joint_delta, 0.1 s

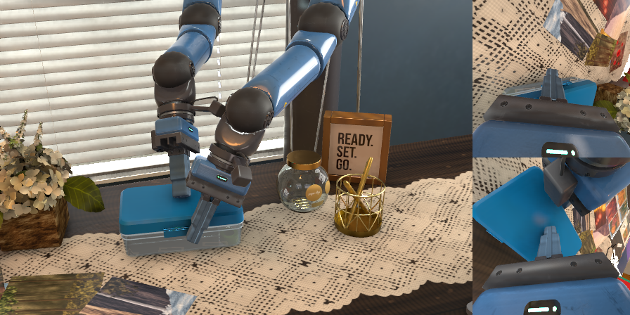R joints -24 42 52 9 -56 96, 730 102 851, 50 36 -79, 80 15 58, 0. L joints 0 48 36 16 -56 -153, 791 168 815, 47 -22 -85, 43 -79 44, 0. Torso joints 624. Camera 1433 623 1331, -78 -45 -43, -49 87 -2

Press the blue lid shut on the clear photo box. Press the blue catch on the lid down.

R500503496502499500501 L500511483503502497500
